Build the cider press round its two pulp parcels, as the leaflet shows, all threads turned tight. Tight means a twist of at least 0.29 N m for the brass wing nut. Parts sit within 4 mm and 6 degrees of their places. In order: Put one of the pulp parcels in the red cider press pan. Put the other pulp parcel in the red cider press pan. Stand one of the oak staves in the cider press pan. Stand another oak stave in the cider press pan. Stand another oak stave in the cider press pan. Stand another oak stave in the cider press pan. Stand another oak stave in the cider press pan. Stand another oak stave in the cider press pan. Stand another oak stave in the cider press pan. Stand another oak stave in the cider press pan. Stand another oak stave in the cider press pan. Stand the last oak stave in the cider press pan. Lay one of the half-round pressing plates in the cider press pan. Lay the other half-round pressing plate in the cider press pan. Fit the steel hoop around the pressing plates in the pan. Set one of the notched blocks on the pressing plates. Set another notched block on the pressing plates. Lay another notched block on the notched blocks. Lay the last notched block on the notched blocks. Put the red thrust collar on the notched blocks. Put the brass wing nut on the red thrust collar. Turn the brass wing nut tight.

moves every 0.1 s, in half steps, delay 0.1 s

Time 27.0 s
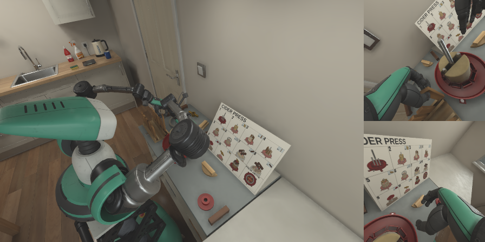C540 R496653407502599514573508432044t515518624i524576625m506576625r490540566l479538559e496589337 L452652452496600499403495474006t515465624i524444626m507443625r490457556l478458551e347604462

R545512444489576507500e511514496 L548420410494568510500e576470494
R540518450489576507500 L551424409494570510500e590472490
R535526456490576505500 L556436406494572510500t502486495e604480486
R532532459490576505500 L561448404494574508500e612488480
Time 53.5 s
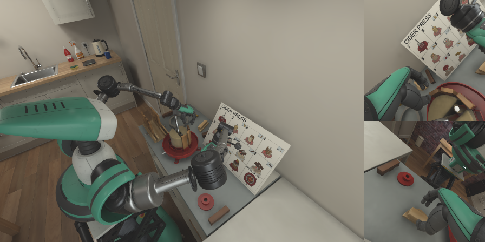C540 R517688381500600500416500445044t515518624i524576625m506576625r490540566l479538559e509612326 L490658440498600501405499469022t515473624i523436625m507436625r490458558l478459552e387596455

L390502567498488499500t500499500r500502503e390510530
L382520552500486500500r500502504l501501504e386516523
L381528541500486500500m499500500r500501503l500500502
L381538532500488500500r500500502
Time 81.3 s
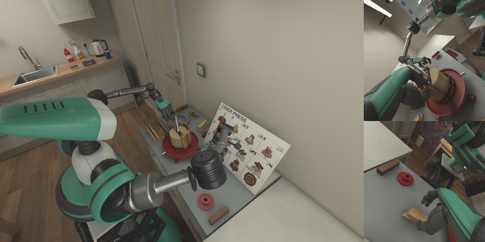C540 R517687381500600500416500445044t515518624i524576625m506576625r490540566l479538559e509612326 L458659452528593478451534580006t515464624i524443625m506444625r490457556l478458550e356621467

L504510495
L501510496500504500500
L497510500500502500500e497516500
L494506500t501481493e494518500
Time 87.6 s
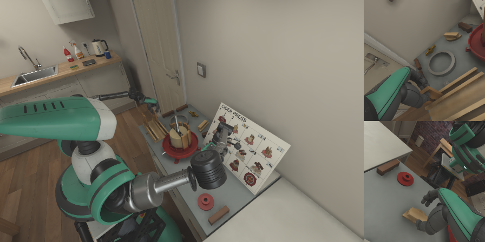C540 R517687381500600500416500445044t515518624i524576625m506576625r490540566l479538559e509612326 L429675494501600500414500449007t515465624i524443625m506444625r490460564l479461558e327621459

L500482497t502481493r500500497l501499497
L500452497r500500497
L508436475503508497500r500500497l500500498
L520444436506526492500r500500497l500500498
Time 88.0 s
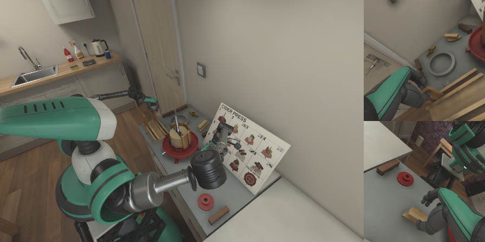C540 R517687381500600500416500445044t515518624i524576625m506576625r490540566l479538559e509612326 L429673494501600500414500449006t515465624i523444625m506444625r490460561l479460556e327621459

L530460400510544488500
L535470382511554483500r500499498l500499498
L536472378511558481500e488502492
L537474376510562479500e493498496
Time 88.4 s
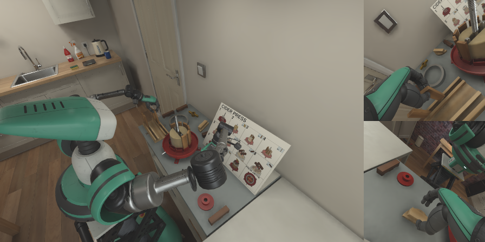C540 R517687381500600500416500445044t515518624i524576625m506576625r490540566l479538559e509612326 L434662478509599505405510472006t515465624i523444625m506445625r490460558l479460553e324621457

L538472375508562478500r499499499l500499499e503494500
L538476375505560478500e515494505
L538478385504554480500e522490508
L533484402501546483500r500499499l500499499e525488511
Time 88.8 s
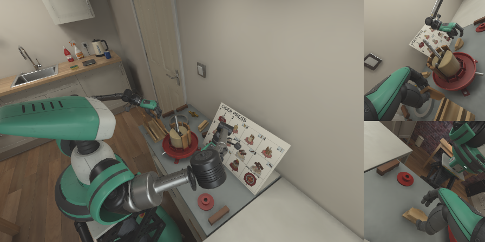C540 R517687381500600500416500445044t515518624i524576625m506576625r490540566l479538559e509611326 L442657453525597505404524513006t515465624i523444625m506445625r490459557l478459552e324620458

L527500431499534486500e526490509
L522520461e522496511
L515528486
L507518495
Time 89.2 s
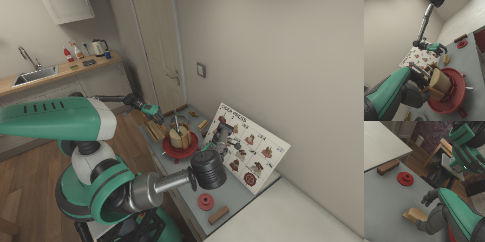C540 R517688381500600500416500445044t515518624i524576625m506576625r490540566l479538559e509612326 L449656439535594499412533535006t515465624i523444625m506445625r490458556l478458551e329618460

L501506498500500500500
L500498500
hold
hold
hold
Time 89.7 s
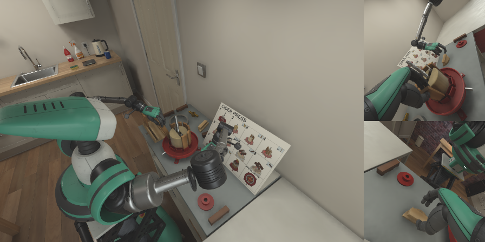C540 R517687381500600500416500445044t515518624i524576625m506576625r490540566l479538559e509611326 L450658438535594499412533535006t515465624i523444625m506445625r490458556l478458551e330619460

L501502498501504498500
L504506498504510498500
L504508498504512498500
L503510500
L500510497
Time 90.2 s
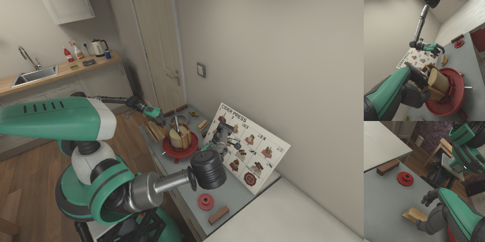C540 R517687381500600500416500445044t515518624i524576625m506576625r490540566l479538559e509611326 L450659438535594499414533540006t515465624i523444625m506445625r490458556l478458551e331619461

L495508496
L491504495
L490504497
L490502497
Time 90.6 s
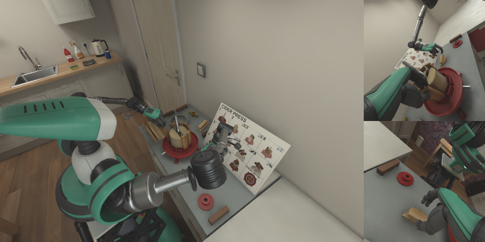C540 R517687381500600500416500445044t515518624i524576625m506576625r490540566l479538559e509611326 L450661437536593499415533541006t515465624i523444625m506445625r490458556l478458551e331620461

L497500497499500504500
L507496498501500508500
L514494499501502511500t501480493i498509497m500509496r500499500
L514496499501502511500
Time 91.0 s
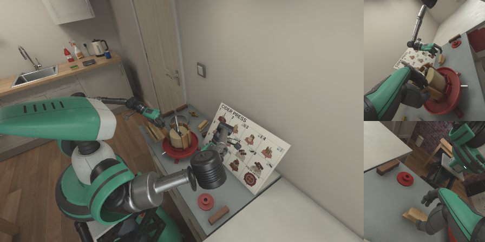C540 R517687381500600500416500445044t515518624i524576625m506576625r490540566l479538559e509611326 L449661437533594499414531541006t515465624i523444625m506445625r490458556l478458551e331619461

L514498499500502513500
L514498499501500514500
L514496499502500513500t500482494i499508497m499509496
L514498499501500511500t500483494m499508496
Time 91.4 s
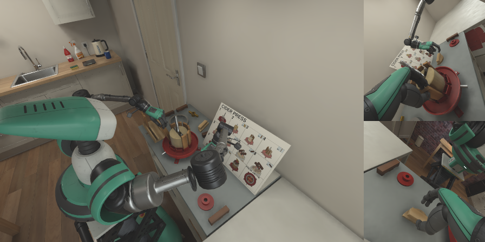C540 R517687381500600500416500445044t515518624i524576625m506576625r490540566l479538559e509611326 L452661437525597499412523542006t515465624i523443625m507445625r490457556l478458551e338616463

L513500500499500510500t500484494
L513502500499500510500t500485494i499507497
L514502499501500511500t500485495m499507497
L514500499501500511500
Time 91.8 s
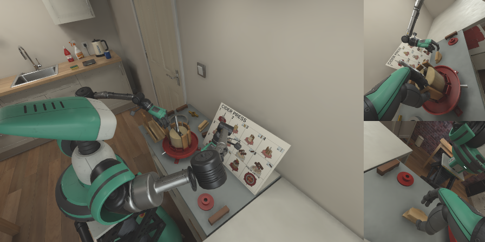C540 R517687381500600500416500445044t515518624i524576625m506576625r490540566l479538559e509611326 L454661437518598499411517542006t515465624i523443625m507444625r490457556l478458551e344613464

L514500499501500508500t501481493i499508497m499509496
L513500500501502508500t501480492e526484501
L511502499501502508500
L511504499501500508500i498508497
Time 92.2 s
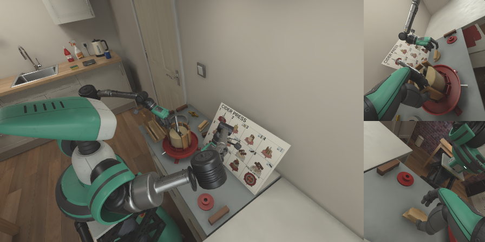C540 R517687381500600500416500445044t515518624i524576625m506576625r490540566l479538559e509611326 L457662437511599499410510543006t515465624i524444625m506444625r490457556l478458551e350611465

L511506499501500508500
L513506500499500507500
L510506501499500507500
L506508500
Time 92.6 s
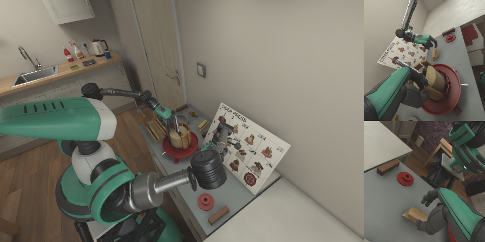C540 R517687381500600500416500445044t515518624i524576625m506576625r490540566l479538559e509612326 L459663437505600499410505543006t515464624i524443625m506444626r490457556l478458551e355609465

L503510500t501482493m499510495
L500512500
L498512499
L498508499
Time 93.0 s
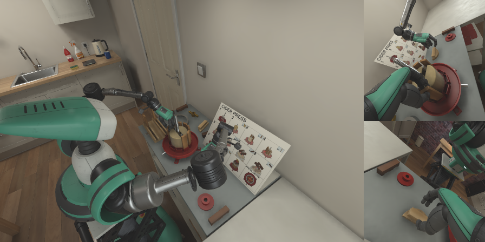C540 R517687381500600500416500445044t515518624i524576625m506576625r490540566l479538559e509612326 L460665437503600499410503543006t515465624i524443625m506444625r490457556l478458551e357609465

L500504500t502481493
hold
hold
hold
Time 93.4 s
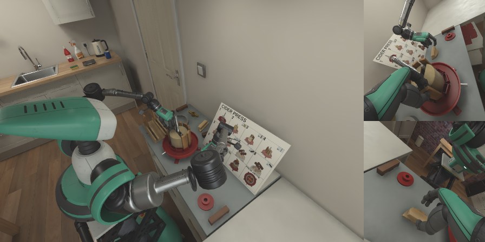C540 R517687381500600500416500445044t515518624i524576625m506576625r490540566l479538559e509612326 L460666437503600499410503543006t515465624i524443625m506444625r490457556l478458551e357609465

L500500500t501490497i499504499m500505498
Lt499500500i500501500m500501500
L500502500t500501500i500499500m500499500
Lt500501500i500498500m500498500
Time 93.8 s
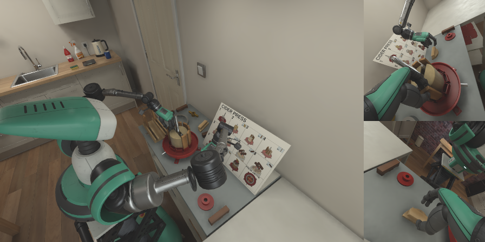C540 R517687381500600500416500445044t515518624i524576625m506576625r490540566l479538559e509612326 L460666437503600499410503543007t515465624i524443625m506444626r490457556l478458551e357610465

Lt500501500i500497500m500497500
L498494499t500499500i500500499m500499500
L495470503500494500500t500505500i500494500m500493500r500500501l500500501
L486446517500488500500t500506500i500493500m500491500r500501502l500502504
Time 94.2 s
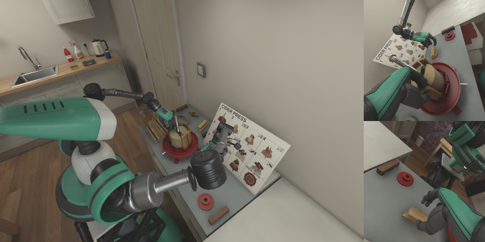C540 R517687381500600500416500445044t515518624i524576625m506576625r490540566l479538559e509612326 L459666437503600499410503543011t515467624i524441625m506442626r490457556l478458551e357610465

L458450549502472501500r500502506l501503504e441484489
L428474578500456503500t500502500m500496500r500501504l500501503
L411502595500444503500r500503504l501502503
L406522598500442503500r500502503l501502503
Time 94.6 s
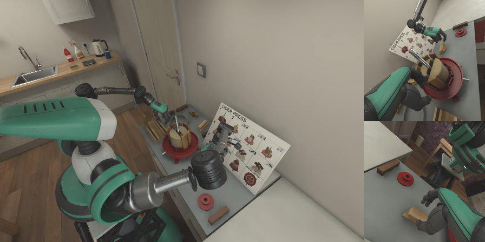C540 R517687381500600500416500445044t515518624i524576625m506576625r490540566l479538559e509611326 L450658448502600499402502522024t515473624i524434625m506433625r490459561l478460555e346608463

L407534597500442503500r500501503l501501503
L405536595500442503500r500500502
L404534594500444503500r500500502
L401530592502446501500r500500502l500500501
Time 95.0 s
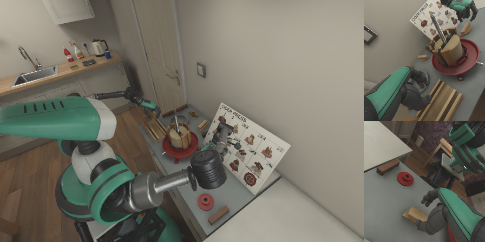C540 R517688381500600500416500445044t515518624i524576625m506576625r490540566l479538559e509611326 L431664467502600499402501482024t515472624i524434625m506433625r490460564l479461558e326618458

L404528584502448501500r500499501l500500501
L415526572502452501500t500498500i500502500m500503500r500499501
L443532548500468503500t500495500i500504500m500505500
L471538525i500504500m500505500
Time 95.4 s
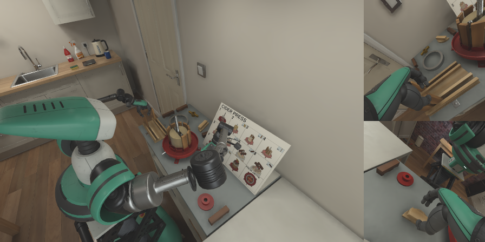C540 R517687381500600500416500445044t515518624i524576625m506576625r490540566l479538559e509611326 L414670482502600499413501450022t515472624i524435625m506435625r490460566l479461559e312629449

L491530508t500496500i500504500m500505500
L499514502t500496500i500504500m500505500
L500502500t500496500i500504500m500505500
Lt500496500i500505500m500504500
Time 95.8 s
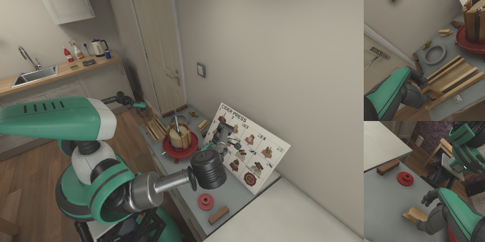C540 R517687381500600500416500445044t515518624i524576625m506576625r490540566l479538559e509611326 L412675484501600499415500448011t515466624i524440625m506441626r490460566l479461559e310630447

Lt500497499i499501500m500502499
Lt501489496i499504498m500505497r500500498l500499499
Lt502482493i498507497m499508495r500500497l501500497
Lt502480492i498509496m499509495
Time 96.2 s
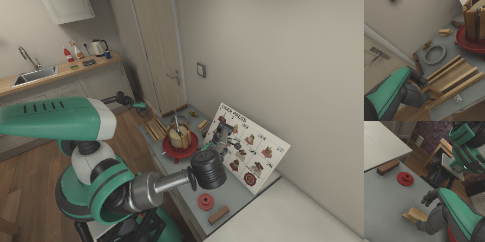C540 R517687381500600500416500445044t515518624i524576625m506576625r490540566l479538559e509611326 L412675484501600499415500448007t515464624i524442625m507443625r490460565l479461559e310630447

Li498510497m499510496r500500497l501499497
Lr500500497l501499497
hold
L501500498r500500497l500500498
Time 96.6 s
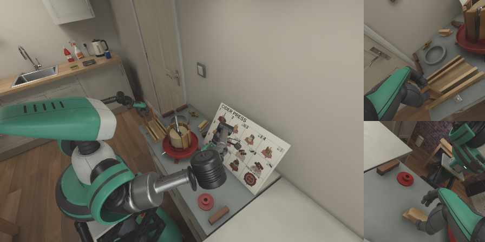C540 R517687381500600500416500445044t515518624i524576625m506576625r490540566l479538559e509611326 L412675484501600500415500448006t515463624i523442625m506443625r491460561l479460555e310630447

hold
Lr499500497l500500498
hold
hold
L500470500r500499499l500499499
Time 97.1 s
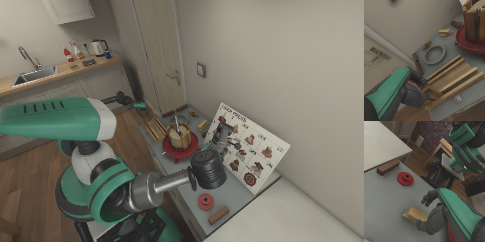C540 R517687381500600500416500445044t515518624i524576625m506576625r490540566l479538559e509611326 L412675484501600500415500448006t515463624i523442625m506443625r490460558l479460552e310630447

L503444497500504500500
L510440485499522502500
L519462469497546503500t501481493i499509496r500499499l500499499
L526478457498562506500
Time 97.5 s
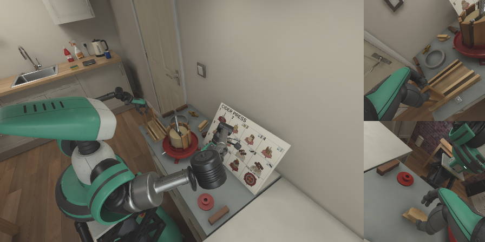C540 R517687381500600500416500445044t515518624i524576625m506576625r490540566l479538559e509611326 L413666482500600499410500456006t515463624i523442625m506443625r490459557l478459551e311629448

L532486451496570507500
L533488446496574507500t501482493r500498499
Re501500498 L535490443495574506500e545460530
Re501500498 L532488444498574506500e551456530
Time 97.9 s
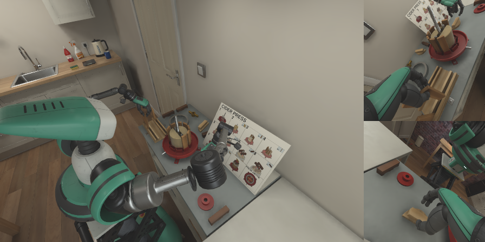C540 R517687381500600500416500445044t515518624i524576625m506576625r490540566l479538559e509611326 L419663472495600499400495503006t515463624i524442625m506443625r490458556l478458551e317625453

L533486446499574504500e558454528
L527492452500574506500e563462528
L526492457503574505500e566464525
L524492457505574507500e566468522
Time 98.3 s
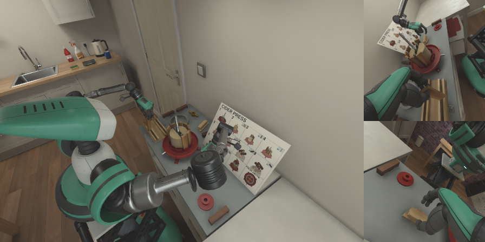C540 R517688381500600500416500445044t515518624i524576625m506576625r490540566l479538559e509612326 L424662463492600502412492546006t515463624i524442625m506443625r490457556l478458551e328616459

L522492456505574507500e571466519
L525490455505572504500
L526490454505572504500
L525492453503574505500
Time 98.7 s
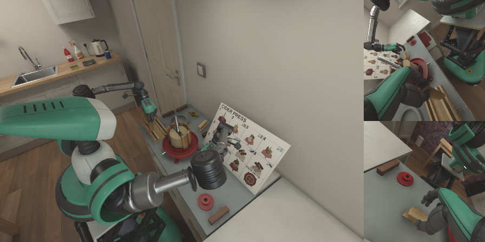C540 R517687381500600500416500445044t515518624i524576625m506576625r490540566l479538559e509612326 L430660454491599512451486586006t515463624i524442625m506443625r490457556l478458551e342609463

L525492453505574507500e581474504
L525492455505574507500e579476499
L524490457506572505500e578478495
L521490457505572504500e572484493
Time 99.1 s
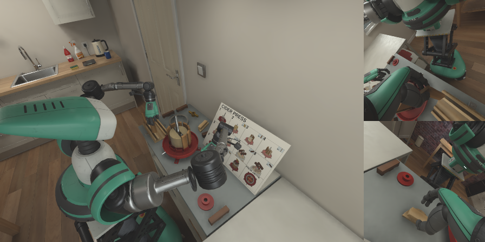C540 R517687381500600500416500445044t515518624i524576625m506576625r490540566l479538559e509612326 L435658445495598519500481598006t515463624i524442625m506443625r490457556l478458551e358605464

L519492459505572504500e570484489
L523492454505574504500e571484484
L527490447506574502500e569482480
L529486441507572498500e568482476
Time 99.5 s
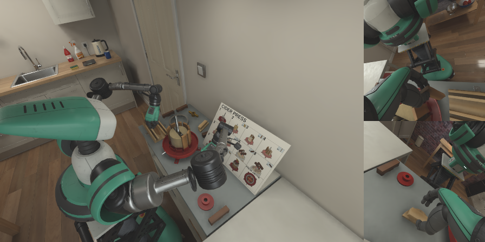C540 R517687381500600500416500445044t515518624i524576625m506576625r490540566l479538559e509612326 L440657437504597523548478585006t515463624i524442625m506443625r490457556l478458551e372602462

L528488442505572497500e562482474
L528488445505572497500e557484473
L526490451505572497500e552486473
L522494461505562497500
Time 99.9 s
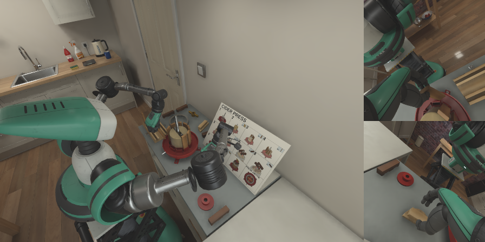C540 R517687381500600500416500445044t515518624i524576625m506576625r490540566l479538559e509612326 L446654426517596522583474550006t515463624i524442625m506443625r490457556l478458551e385598457

L516504475503548497500
L513518488501528498500
L513530498
L509524502
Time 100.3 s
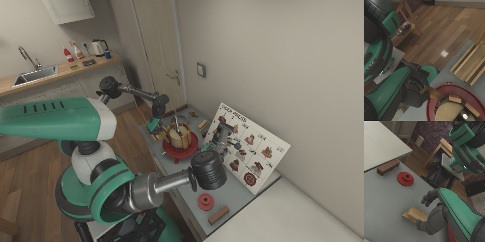C540 R517687381500600500416500445044t515518624i524576625m506576625r490540566l479538559e509612326 L449655421525595518593471524006t515463624i524442625m506443625r490457556l478458551e392598454

hold
hold
hold
L498500499
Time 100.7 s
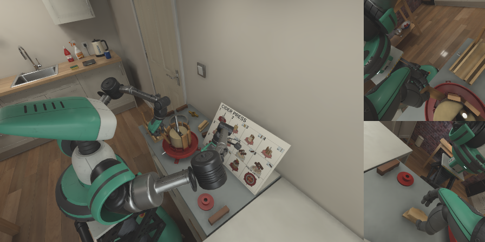C540 R517687381500600500416500445044t515518624i524576625m506576625r490540566l479538559e509612326 L451658422525595518593472523006t515463624i524442625m506443625r490457556l478458551e393599454

hold
hold
L497500500t502482493m500510494
hold
hold
